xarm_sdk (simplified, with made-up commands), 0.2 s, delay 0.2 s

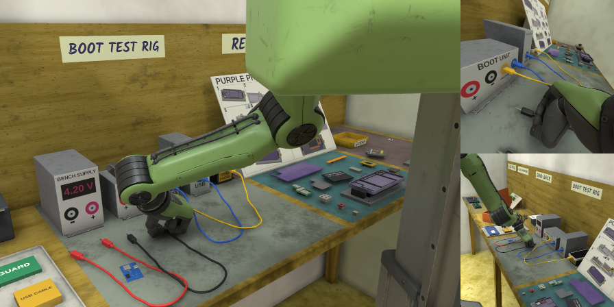R 229 -493 -5, 22 -27 -94, -81 -59 -2, 0, tips 18 36 105, 19 51 106, 6 43 66, -10 41 58. Base. Camera 177 257 426, -11 -94 -32, -99 12 0
arm.set_servo_cartesian([229.4, -493.2, -5.4, -178.7, -20.5, -54.5])
arm.set_gripper_position(0)
arm.move_thumb(17.9, 35.9, 105.1)
arm.move_index(19.4, 51.1, 106.4)
arm.move_middle(6.1, 43.4, 66.1)
arm.move_ring(-9.9, 41.3, 58.3)
base.move(0.0, 0.0, 0.0)

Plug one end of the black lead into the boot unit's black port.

arm.set_servo_cartesian([229.3, -494.0, 4.2, -179.2, -21.0, -54.3])
arm.move_thumb(18.2, 40.9, 103.6)
arm.move_index(19.9, 46.7, 104.7)
arm.move_middle(6.1, 43.9, 63.4)
arm.move_ring(-9.9, 42.1, 56.1)
